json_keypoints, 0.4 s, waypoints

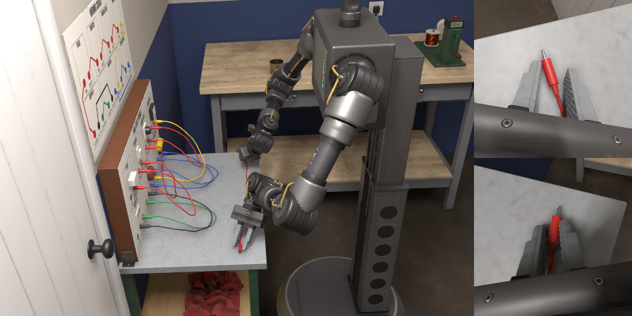R 390 -271 16, 35 -61 -71, -87 -50 0, 16. L 411 260 16, 35 61 -71, 87 -50 0, 27. Base. Camera 369 1450 1128, 2 -84 -54, -100 0 -5
{"right": {"points": [347.3, -198.0, 100.6, 405.3, -262.3, 15.7, 373.7, -280.4, 15.6]}, "left": {"points": [368.2, 185.9, 100.3, 431.1, 247.7, 15.6, 390.1, 271.3, 15.5]}, "base": [0.0, 0.0, 0.000]}

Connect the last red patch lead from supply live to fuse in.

{"right": {"points": [348.5, -197.7, 99.7, 399.4, -266.0, 14.6, 382.1, -275.9, 14.5]}, "left": {"points": [368.5, 186.2, 99.5, 419.6, 254.3, 14.4, 402.0, 264.6, 14.5]}, "base": [0.1, 0.0, 0.000]}
